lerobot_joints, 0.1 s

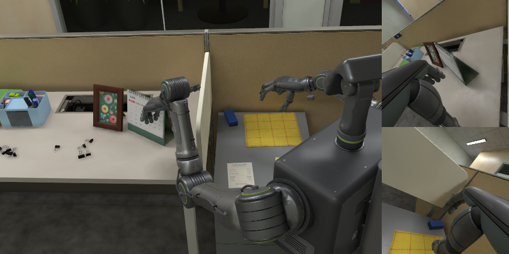R joints 13 51 103 68 -47 -13, 670 -437 194, 41 21 -89, 81 37 46, 75, tips 18 10 148, 28 102 149, 7 103 149, -12 48 78, -26 46 70. L joints 56 -3 99 -6 -116 14, 726 84 321, 0 0 -100, -100 0 0, 114, tips 18 13 147, 25 -124 148, 5 -125 149, -15 -125 145, -33 -123 122. Torso joints 576. Camera -376 795 1307, 63 -48 -61, -64 -77 -7
{"right_j1.pos": 12.7, "right_j2.pos": 51.2, "right_j3.pos": 103.3, "right_j4.pos": 68.2, "right_j5.pos": -46.6, "right_j6.pos": -13.0, "right_grip.pos": 66, "right_thumb_x.pos": 18.2, "right_thumb_y.pos": 9.6, "right_thumb_z.pos": 148.2, "right_index_x.pos": 27.9, "right_index_y.pos": 102.2, "right_index_z.pos": 149.4, "right_middle_x.pos": 7.4, "right_middle_y.pos": 103.2, "right_middle_z.pos": 149.1, "right_ring_x.pos": -11.8, "right_ring_y.pos": 47.9, "right_ring_z.pos": 78.0, "right_little_x.pos": -25.5, "right_little_y.pos": 46.4, "right_little_z.pos": 70.5, "left_j1.pos": 55.9, "left_j2.pos": -3.1, "left_j3.pos": 98.8, "left_j4.pos": -6.5, "left_j5.pos": -115.7, "left_j6.pos": 13.8, "left_grip.pos": 100, "left_thumb_x.pos": 17.9, "left_thumb_y.pos": 12.6, "left_thumb_z.pos": 147.0, "left_index_x.pos": 25.1, "left_index_y.pos": -124.1, "left_index_z.pos": 148.4, "left_middle_x.pos": 4.8, "left_middle_y.pos": -124.5, "left_middle_z.pos": 149.1, "left_ring_x.pos": -14.9, "left_ring_y.pos": -125.3, "left_ring_z.pos": 144.6, "left_little_x.pos": -33.4, "left_little_y.pos": -123.0, "left_little_z.pos": 122.4, "t1.pos": 576.1}

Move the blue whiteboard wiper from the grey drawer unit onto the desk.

{"right_j1.pos": 21.1, "right_j2.pos": 42.2, "right_j3.pos": 87.6, "right_j4.pos": 75.4, "right_j5.pos": -48.5, "right_j6.pos": -41.8, "right_grip.pos": 68, "right_thumb_x.pos": 18.2, "right_thumb_y.pos": 7.4, "right_thumb_z.pos": 148.2, "right_index_x.pos": 27.9, "right_index_y.pos": 103.4, "right_index_z.pos": 149.4, "right_middle_x.pos": 7.4, "right_middle_y.pos": 104.3, "right_middle_z.pos": 149.1, "right_ring_x.pos": -12.0, "right_ring_y.pos": 48.1, "right_ring_z.pos": 77.7, "right_little_x.pos": -25.0, "right_little_y.pos": 46.7, "right_little_z.pos": 70.3, "left_j1.pos": 55.9, "left_j2.pos": -3.1, "left_j3.pos": 98.8, "left_j4.pos": -6.4, "left_j5.pos": -115.7, "left_j6.pos": 13.8, "left_grip.pos": 100, "left_thumb_x.pos": 17.9, "left_thumb_y.pos": 12.6, "left_thumb_z.pos": 147.0, "left_index_x.pos": 25.1, "left_index_y.pos": -124.1, "left_index_z.pos": 148.4, "left_middle_x.pos": 4.8, "left_middle_y.pos": -124.5, "left_middle_z.pos": 149.1, "left_ring_x.pos": -14.9, "left_ring_y.pos": -125.3, "left_ring_z.pos": 144.6, "left_little_x.pos": -33.4, "left_little_y.pos": -123.0, "left_little_z.pos": 122.4, "t1.pos": 576.1}
